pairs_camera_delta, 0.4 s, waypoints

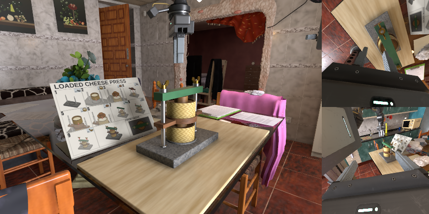R 731 -316 841, -87 22 -45, -49 -29 82, 110. L 56 -153 599, 1 97 23, -10 -23 97, 44. Base. Camera 337, -1 -97 -23

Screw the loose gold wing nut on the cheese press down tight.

done
